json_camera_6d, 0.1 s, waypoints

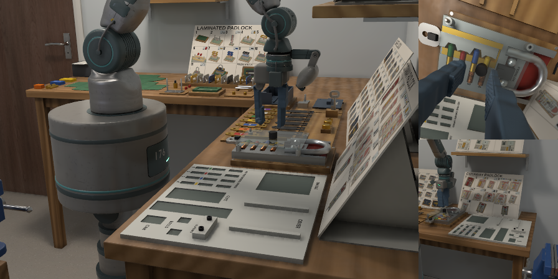R 178 -46 1263, 3 96 29, 95 6 -31, 36. Base. Camera 423, -3 -96 -29
{"arm": {"position": [0.178, -0.046, 1.263], "rotation": [0.320, -0.283, 0.904, 0.947, 0.065, -0.315], "gripper": 0.036}, "base": [0.000, 0.000, 0.000]}

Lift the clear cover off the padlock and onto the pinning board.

{"arm": {"position": [0.178, -0.032, 1.267], "rotation": [0.316, -0.285, 0.905, 0.948, 0.064, -0.311], "gripper": 0.036}, "base": [0.000, 0.000, 0.000]}
